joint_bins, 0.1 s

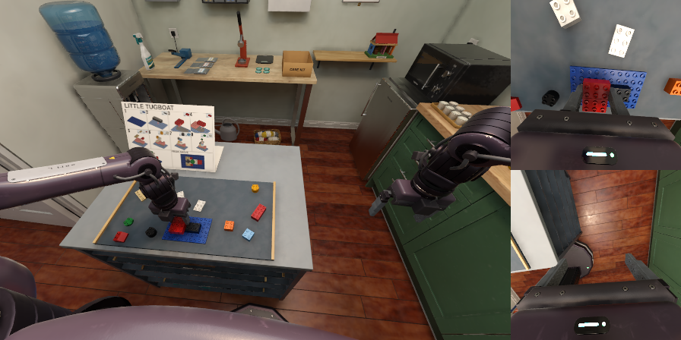R joints -38 125 29 112 -66 19 136, 439 -335 206, 0 0 -100, 0 -100 0, 110. L joints 84 71 -107 110 -69 -9 131, 391 331 54, 0 0 -100, 5 -100 0, 46. Torso joints 809. Base. Camera 133 12 668, 66 11 -75, 16 -99 0

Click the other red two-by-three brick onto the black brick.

128 128 128 128 128 128 128 255 128 128 128 128 128 128 128 135 128 128 128 128
